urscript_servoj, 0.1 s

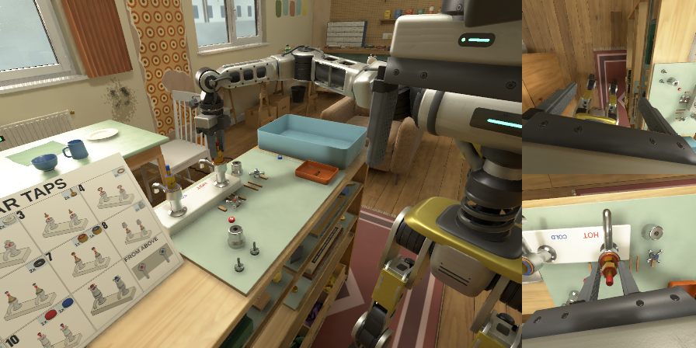R joints 59 102 -64 84 -83 86 49, 288 -617 167, 0 0 -100, -91 -42 0, 32. L joints 132 10 -101 78 -50 96 -114, 404 -1 390, 0 0 -100, 0 -100 0, 110. Torso joints 468. Base. Camera 649 60 513, -53 -68 -50, -78 63 -4
servoj([1.0236, 1.7759, -1.1096, 1.4687, -1.4572, 1.5072, 0.8548]) # right
rq_move(180) # right
servoj([2.2958, 0.1719, -1.7634, 1.3592, -0.8650, 1.6755, -1.9857]) # left
rq_move(0) # left
set_torso([0.468])
set_base([0.000, 0.000, 0.0000])

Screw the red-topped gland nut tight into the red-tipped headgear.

servoj([1.0160, 1.7788, -1.1058, 1.4704, -1.4560, 1.5038, 0.4058]) # right
servoj([2.2954, 0.1724, -1.7637, 1.3603, -0.8654, 1.6749, -1.9852]) # left
set_base([0.000, 0.000, 0.0001])
